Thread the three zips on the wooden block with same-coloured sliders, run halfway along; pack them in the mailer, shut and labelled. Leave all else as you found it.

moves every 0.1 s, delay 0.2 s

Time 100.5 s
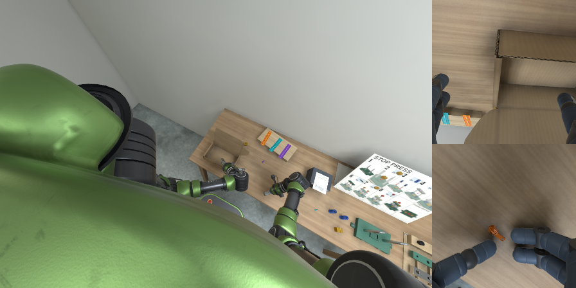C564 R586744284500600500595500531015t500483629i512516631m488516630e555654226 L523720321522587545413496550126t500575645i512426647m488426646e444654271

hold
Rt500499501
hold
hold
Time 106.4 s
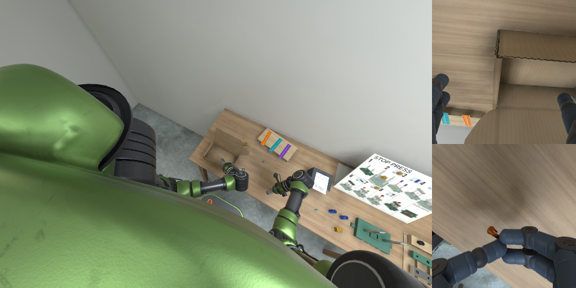C564 R587734284500600500595500531000t500494628i512504630m488504629e553654223 L523720321522587545413496550126t500575645i512426647m488426646e444654272

R490500535509524493500
R488503546509528495500
R487505555509532496500
R487504561510536498500
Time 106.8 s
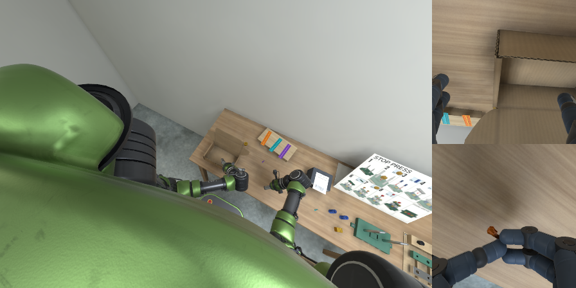C564 R585734291508600506599492512000t500494628i512504630m488504629e551654221 L523720321522587545413496550126t500575645i512426647m488426646e444654272

R487503563510538500500
R488501563510540503500
R489500563509541505500
R491498563507541506500
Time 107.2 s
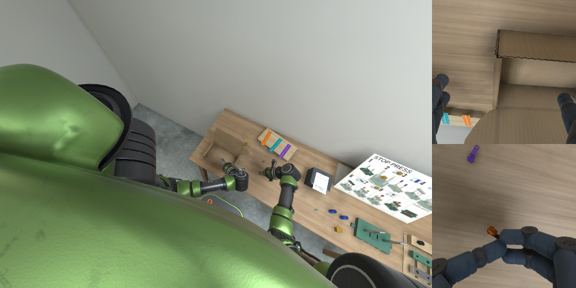C564 R581735311515598511595489472000t500494628i512504630m488504629e553654225 L523720321522587545413496550126t500575645i512426647m488426646e444654272

R492497564505541508500
R493497564502540509500
R493498562500537510500
R494500556498533510500
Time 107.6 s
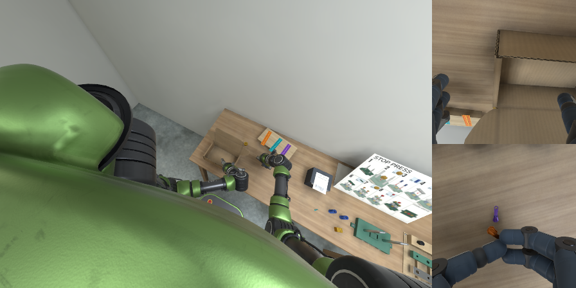C564 R578735332515598511572497431000t500494628i512504630m488504629e556653236 L523720321522587545413496550126t500575645i512426647m488426646e444654272

R496502548497528509500
R499503537496523508500
R500504527496519508500
R501502515497512506500
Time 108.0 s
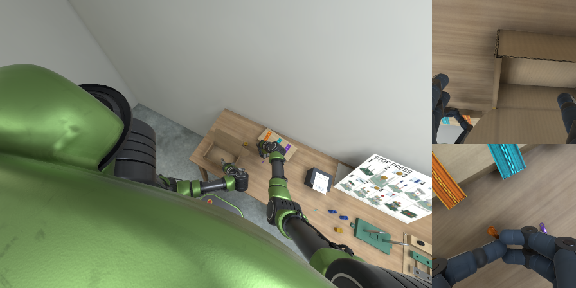C564 R576736349508600506543502410000t500494628i512504630m488504629e560648254 L523720321522587545413496550126t500575645i512426647m488426646e444654271

R500501507
hold
hold
hold
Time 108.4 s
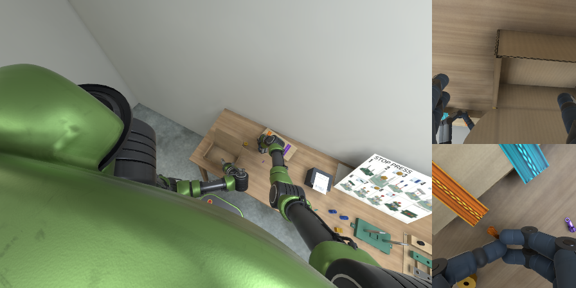C564 R576737358500600500523500403000t500494628i512504630m488504629e562642266 L523720321522587545413496550126t500575645i512426647m488426646e444654271

R500499499
hold
R501499499
hold
R501498498
hold
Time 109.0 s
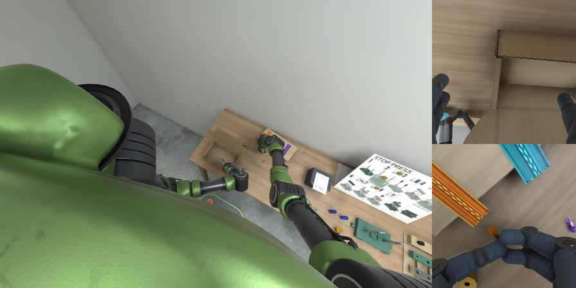C564 R576737358500600500523500403000t500494628i512504630m488504629e562642266 L523720321522587545413496550126t500575645i512426647m488426646e444654271

hold
hold
R500500501
R501502502
R502502504
